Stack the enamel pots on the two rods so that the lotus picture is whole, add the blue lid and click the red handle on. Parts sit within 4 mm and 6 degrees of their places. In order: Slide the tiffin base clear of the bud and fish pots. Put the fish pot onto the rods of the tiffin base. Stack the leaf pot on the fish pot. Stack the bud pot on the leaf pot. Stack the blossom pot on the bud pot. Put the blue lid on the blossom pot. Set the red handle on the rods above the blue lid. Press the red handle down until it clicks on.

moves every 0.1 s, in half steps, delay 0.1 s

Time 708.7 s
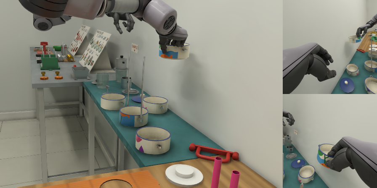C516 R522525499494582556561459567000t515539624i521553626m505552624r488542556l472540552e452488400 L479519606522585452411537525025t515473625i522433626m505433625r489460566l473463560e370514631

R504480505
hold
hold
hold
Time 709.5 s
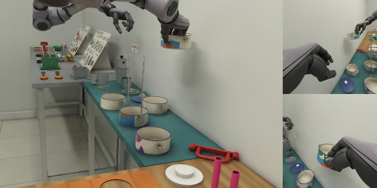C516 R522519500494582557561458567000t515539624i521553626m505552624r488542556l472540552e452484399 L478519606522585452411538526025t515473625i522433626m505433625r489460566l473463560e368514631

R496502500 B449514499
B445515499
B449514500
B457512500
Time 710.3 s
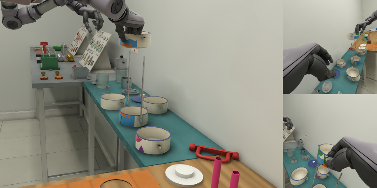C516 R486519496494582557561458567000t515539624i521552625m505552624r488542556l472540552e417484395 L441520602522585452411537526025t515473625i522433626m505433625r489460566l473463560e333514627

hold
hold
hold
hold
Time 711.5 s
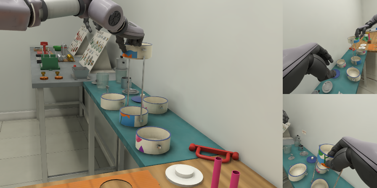C516 R487530497496583555566461564000t515539624i521553625m505552624r488542556l472540552e410501404 L442519602522585452411537526025t515473625i522433626m505433625r489460566l473463560e333514627

R500526500i499489496m500496498r500501500l500501499
R501524498
R500522500
R500516500
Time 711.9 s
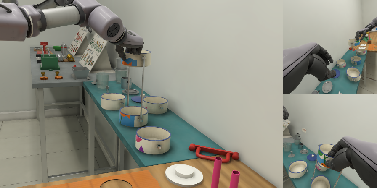C516 R487537497496583555566461564000t515539624i521553626m505552625r488543556l472540551e406508408 L442519602522585452411537526025t515473625i522433626m505433625r489460566l473463560e333514627

R502508501
hold
hold
hold
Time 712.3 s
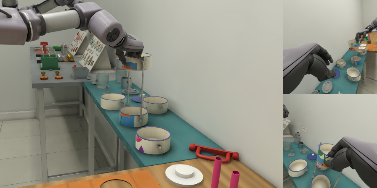C516 R487538497496583555566461564000t515539624i521553626m505552625r488543556l472541551e406509409 L442519602522585452411537526025t515473625i522433626m505433625r489460566l473463560e333514627

hold
R500512500
R500528500
R500548500
R500566500
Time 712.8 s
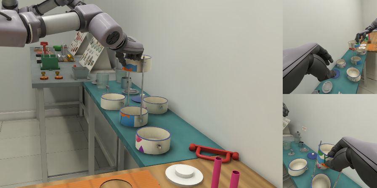C516 R487541497496583555566461564000t515539624i521553626m505552625r488543556l472541551e405511411 L442519602522585452411537526025t515473625i522433626m505433625r489460566l473463560e333514627

R500580500499500502500
R498586499
R500586500
R500586500
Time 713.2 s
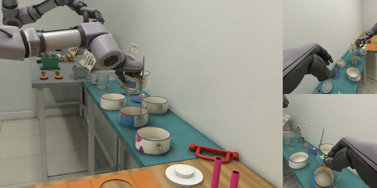C516 R487557497495584555566462564000t515539624i521552626m505552625r488543556l472541551e401519420 L442519602522585452411537526025t515473625i522433626m505433625r489460566l473463560e333514627

R500582500499500502500
R501574498
R501554498
R498540499
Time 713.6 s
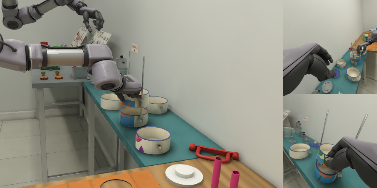C516 R487577497494584554566462565000t515539624i521553626m505552625r488543556l472541551e401525431 L442519602522585452411537526025t515473625i522433626m505433625r489460566l473463560e333514627

R500522500
R501512498
hold
hold
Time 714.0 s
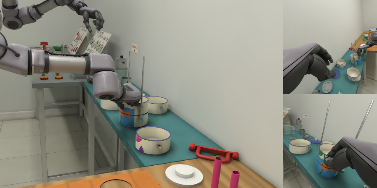C516 R487581497495584554566462565000t515539624i521552626m505552625r488543556l472541551e401526432 L442519602522585452411537526025t515473625i522433626m505433625r489460566l473463560e333514627

hold
Rt501511496i499491496m500497498
Rt500504499i500497499m500499500
Rt500499500i500501500m500501500
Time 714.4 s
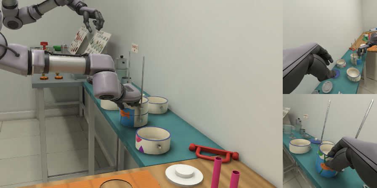C516 R487581497495584554566463565000t515538624i521553626m505552625r488543556l472541551e401526432 L442519602522585452411537526025t515473625i522433626m505433625r489460566l473463560e333514627

hold
Ri500501500m500501500
Rt500500499i500501500m500501500
Rt500498500i500503500m500503500
Rt500494500i501507499m500507500r500499503l500499502
Rt500494500m500507500r500499505l501498505
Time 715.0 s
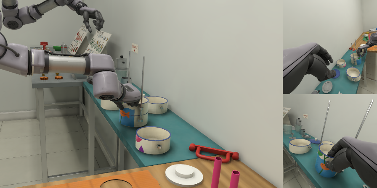C516 R487581497495584554566462565007t515535624i521557626m505556625r488543557l472540551e401526432 L442519602522585452411537526025t515473625i522433626m505433625r489460566l473463560e333514627

Rt500496500r500499505l501497505
Rt500499500r500499505l500498506
R499492502t500497500i500504500m500504500r500499505
R499480502t500496500i501506500m500506500r500498504l500500503
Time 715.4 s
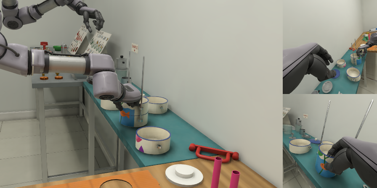C516 R487581497495584554566462565015t515531624i522561625m505561625r489541562l473537557e401526432 L442519602522585452411537526025t515473625i522433626m505433625r489460566l473463560e333514627

R498462499
R494446499
R484430500500498500500
R473422502500496500500
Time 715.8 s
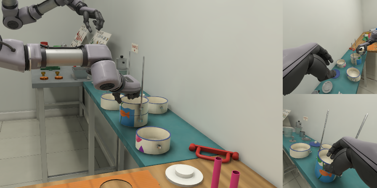C516 R485570497494584554566463565025t515527624i522567625m505567625r489540566l473537559e399522426 L442519602522585452411537526025t515473625i522433626m505433625r489460566l473463560e333514627

R464410509500490500500
R459404518500486500500
R464404530500486500500
R470404543500484500500
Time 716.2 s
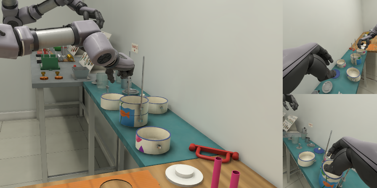C516 R478552499491584553561463570025t515527624i522567625m505567625r489540566l473537559e398517417 L442519602522585452411537526025t515473625i522433626m505433625r489460566l473463560e333514627

R476404556501484498500
R481406559501484498500
R481410556500484500500
R481418547500486500500
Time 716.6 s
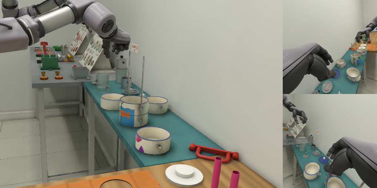C516 R473532510486585551553463576025t515527624i522567625m505567625r489540566l473537559e402518419 L442519602522585452411537526025t515473625i522433626m505433625r489460566l473463560e333514627

R483436536
R487460522500496500500
R492480509
R499492502
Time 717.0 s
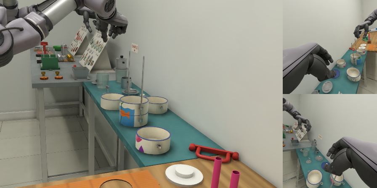C516 R469520517483585550548463579025t515527624i522567625m505567625r489540566l473537559e408523428 L442519602522585452411537526025t515473625i522433626m505433625r489460566l473463560e333514627

hold
hold
B500499500
B501494500
B502483500
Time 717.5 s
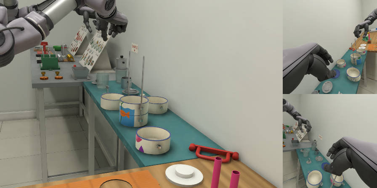C516 R470520516483585550548463579025t515527624i522567625m505567625r489540566l473537559e408522428 L442519602522585452411537526025t515473625i522433626m505433625r489460566l473463560e334514626

B502470500
B503458500
B504449500
B504442500
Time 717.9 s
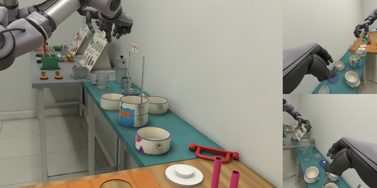C516 R475520504483585550548463579025t515527624i522567625m505567625r489540566l473537559e413522418 L448519589522585452411537526025t515473625i522433626m505433625r489460566l473463560e338514617

B504437501
B505434501
B505434500
B504438500
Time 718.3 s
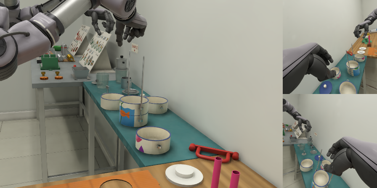C516 R487520480483585550548463579025t515527624i522567625m505567625r489540566l473537559e424522394 L460519565522585452411537525025t515473625i522433626m505433625r489460566l473463560e350514593

B504442500
B504452500
B503461500
B502472500
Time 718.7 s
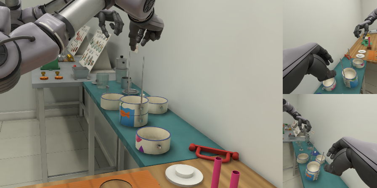C516 R499520456483585550548463579025t515527624i522567625m505567625r489540566l473537559e437522368 L471519542522585452411537525025t515473625i522433626m505433625r489460566l473463560e362514567

B501484500
hold
hold
hold
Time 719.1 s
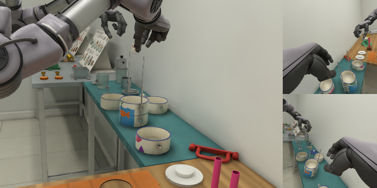C516 R500520453483585550548463579025t515527624i522567625m505567625r489540566l473537559e439522364 L473519538522585452411537525025t515473625i522433626m505433625r489460566l473463560e364514563

R500500500
hold
hold
L503508502502504501500
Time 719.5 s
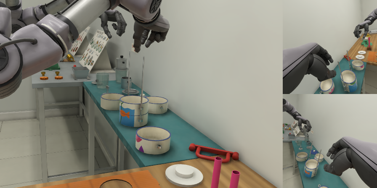C516 R500520453483585550548463579025t515527624i522567625m505567625r489540566l473537559e438523365 L473519539522585452411537525025t515473625i522433626m505433625r489460566l473463560e364514563

L508518507505510503500
L516532512510518503500
L523544516511526504500
L526552518513530505500
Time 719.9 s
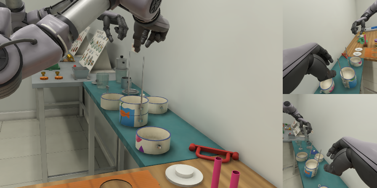C516 R500520453483585550548463579025t515527624i522567625m505567625r489540566l473537559e438523365 L475526541514588454414533538025t515473625i522433626m505433625r489460566l473463560e373519559

L525554520516532505500
L524556522517532506500
L523556521517532506500
L523556521516532508500
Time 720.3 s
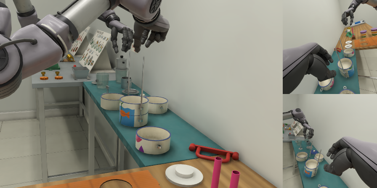C516 R500520453483585550548463579025t515527624i522567625m505567625r489540566l473537559e438523365 L480537545502592461423526558025t515473625i522433626m505433625r489460566l473463560e387523553

L522558522516534508500
L519560523517534506500
L514560523517534506500
L511558521517532506500
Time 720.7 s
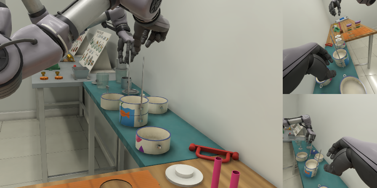C516 R500520453483585550548463579025t515527624i522567625m505567625r489540566l473537559e438523365 L483551551488596475441513580025t515473625i522433626m505433625r489460566l473463560e408522546

L508558521517532506500
L503560523517532506500
L496560523517532506500
L488558521517534506500
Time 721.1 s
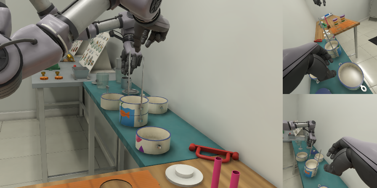C516 R500520453483585550548463579025t515527624i522567625m505567625r489540566l473537559e438523365 L484563555480597488459503591025t515473625i522433626m505433625r489460566l473463560e418519542

L481556519517534506500
L474552520517534506500
L467550520517532506500
L463544515516530505500
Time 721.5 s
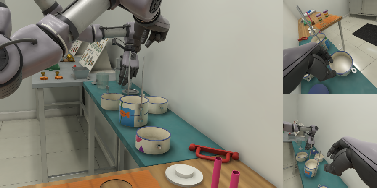C516 R500520453483585550548463579025t515527624i522567625m505567625r489540566l473537559e438523365 L479574560475597506483490598025t515473625i522433626m505433625r489460566l473463560e425517539

L462538512514528504500
L469528509511522504500
L478518506508514502500
hold
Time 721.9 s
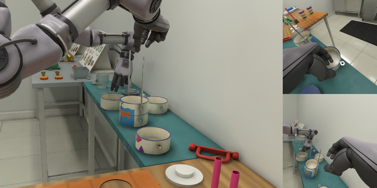C516 R500520453483585550548463579025t515527624i522567625m505567625r489540566l473537559e438523365 L471582563475595519503481598025t515473625i522433626m505433625r489460566l473463560e424519534

L497502501502502501500
hold
hold
L500510500
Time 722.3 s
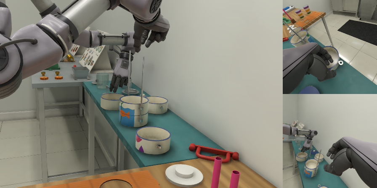C516 R500520453483585550548463579025t515527624i522567625m505567625r489540566l473537559e438523365 L471582564474595520504480598025t515473625i522433626m505433625r489460566l473463560e424520534

L500520500t500497500i500504500m500502500
L500532500t500494500i499507500m500505500
L500542500t500494500m500505500
L500538500t500495500i499507499m500505500
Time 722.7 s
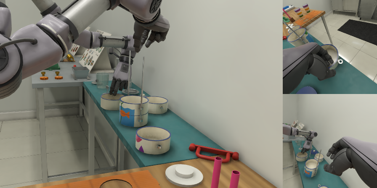C516 R500520453483585550548463579025t515527624i522567625m505567625r489540566l473537559e438523365 L471588564474594520504480598018t515470625i522438626m505436625r489460566l473463560e425519534

L500524500t500495500i499507499m500505500
L500512500t500495500i499507500m500505500
L500504500t500495500i500500499m500506500
Lt500495500i500498500m500506500
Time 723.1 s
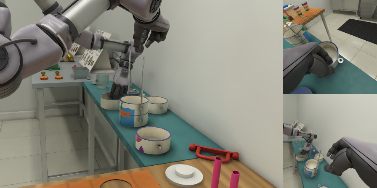C516 R500520453483585550548463579025t515527624i522567625m505567625r489540566l473537559e438523365 L471592564474594520504480598004t515463625i521445626m505443626r489460566l473463560e427517535

Lt500498500m500506500
Lt500496499i500503500m500501499
Lt501491496i499507498m500503497r500500498l500500498
Lt501485494i499510497m500505496r500500497
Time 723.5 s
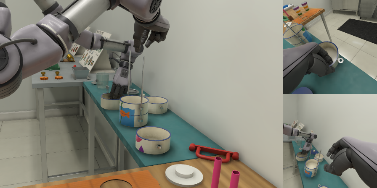C516 R500520453483585550548463579025t515527624i522567625m505567625r489540566l473537559e438523365 L471592564474594520504480598002t515462625i521444625m505446626r489460566l473463560e427517535

Lt501485494m500506496r500500497l500500497
L500500500500498500500m500506497r500500497
L497498501500494500500t502486495r500500497l500500498
L496498500500488500500r500500497l500500498
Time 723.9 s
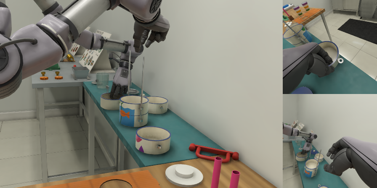C516 R500520453483585550548463579025t515527624i522567625m505567625r489540566l473537559e438523365 L471592563474594520502480598000t515460624i521446625m505446624r489460562l473463556e427517535

L491498499500478500500r500500497l500500498
L487498499500468500500
L483498497500462500500r500499497l500499498
L484498495500462500500
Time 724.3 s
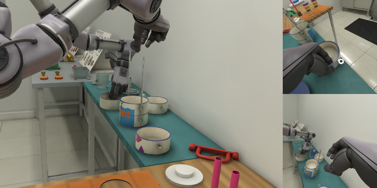C516 R500520453483585550548463579025t515527624i522567625m505567625r489540566l473537559e438523365 L468592563470594514481480596000t515460624i521447625m505446625r489460558l473462554e419521536

L484500495500460500500
L485500493500460500500r500499499l500499498
L485500493500460500500
L486500492500460500500
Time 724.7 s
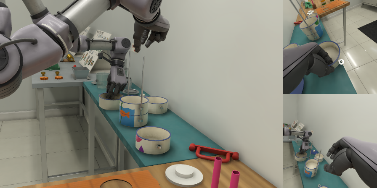C516 R500520453483585550548463579025t515527624i522567625m505567625r489540566l473537559e438523365 L465591561468594506457480588000t515460624i521447625m505446625r488458557l473461552e411525537

L486500492500460500500m500507497r500499499l500499499
L487500490500462500500
L487502490500460500500
L488502488498460499500
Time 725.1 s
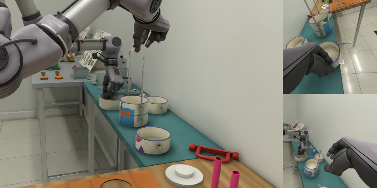C516 R500520453483585550548463579025t515527624i522567625m505567625r489540566l473537559e438523365 L462591559467594495431480570000t515460624i521447625m505446625r488457556l472460551e398529536

L489500487500460500500
L490500485500460500500
L492500486500462500500
L492500486500462500500
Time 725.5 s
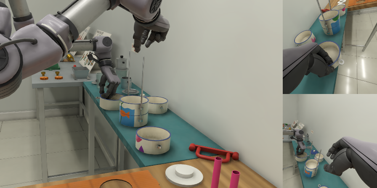C516 R500520453483585550548463579025t515527624i522567625m505567625r489540566l473537559e438523365 L461592556470594487416480550000t515460624i521447625m505446625r488457556l472460551e390531535

L494500487500460500500
L495500485500460500500
L496500484500460500500
L496500484500460500500
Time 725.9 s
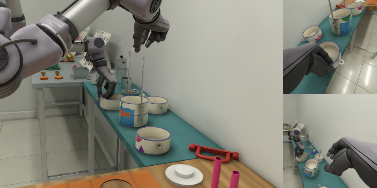C516 R500520453483585550548463579025t515527624i522567625m505567625r489540566l473537559e438523365 L460591552475594479405480524000t515460624i521447625m505446625r488457556l472460551e381532531

L499502483500460500500
L500502484500462500500
L502500485500462500500
L502500485500462500500
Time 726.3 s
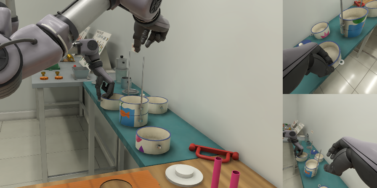C516 R500520453483585550548463579025t515527624i522567625m505567625r489540566l473537559e438523365 L460592548483594471402480492000t515460624i521447625m505446625r488457556l472460551e374534522

L503500483500460500500
L503500483500460500500
L505500484502462501500
L507500485502462501500t504486495
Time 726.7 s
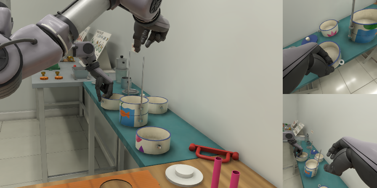C516 R500520453483585550548463579025t515527624i522567625m505567625r489540566l473537559e438523365 L461591545491594468408480467000t515460624i521447625m505446625r488457556l472460551e372534515

L508502486500462500500
L507504488500466500500
L505504491500474500500
L506502494500482500500
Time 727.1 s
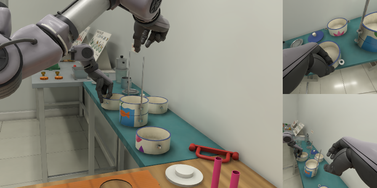C516 R500520453483585550548463579025t515527624i522567625m505567625r489540566l473537559e438523365 L462592542499594467420480444000t515461624i521447625m505446625r488457556l472460551e373534505

L504502498
hold
hold
Lt503484494i499507497m500508496
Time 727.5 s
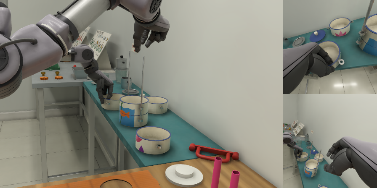C516 R500520453483585550548463579025t515527624i522567625m505567625r489540566l473537559e438523365 L463592542501594467423480440000t515461624i521447625m505446625r488457556l472460551e374534502

Lt502488496i500505498m500506497
Lt501496499i500502499m500502499
Lt500501500i500499500m500499500
hold
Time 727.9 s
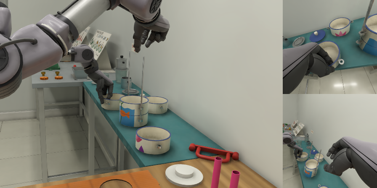C516 R500520453483585550548463579025t515527624i522567625m505567625r489540566l473537559e438523365 L463592542501594467423480440002t515462624i521446625m505445625r488457556l472460551e374534502

Lt500501500i500499500m500499500
Li500499500m500499500
Lt500502500i500497500m500497500
Lt500505499i501494500m500495500r500501503l500501502
Lt500505500m500495500r500501505l501502505
Lt500503500r500501506l501503506
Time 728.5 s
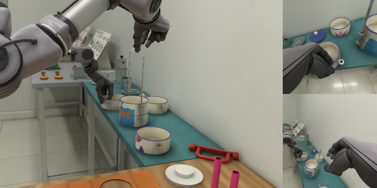C516 R500520453483585550548463579025t515527624i522567625m505567625r489540566l473537559e438523365 L463592542501594467423480440009t515466624i521441625m505441625r488458557l472461552e374534502

L500498500i500498500m500498500r500501506l500501505
L500490500t500504500i500495500m500495500r500501505l500500504
L498480499t500505500i501494500m500494500r500501504
L500468500499502497500t500505500
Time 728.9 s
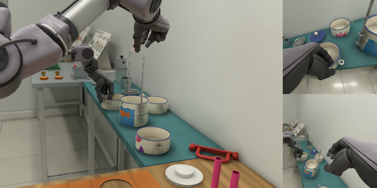C516 R500520453483585550548463579025t515527624i522567625m505567625r489540566l473537559e438523365 L463590542501594467423480440020t515470624i522436625m505435625r489460565l473462559e374534501

L500458500498508496500l500500501
L500462504498520492500
L499470506496528488500
L498476511495532485500
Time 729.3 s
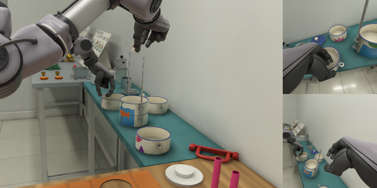C516 R500520453483585550548463579025t515527624i522567625m505567625r489540566l473537559e438523365 L463582542502594465415484450025t515473624i522433625m505433625r489460566l473462560e371534507

L499480513496534484500
L500484516494536483500
L499488518494538483500
L499492521494536483500
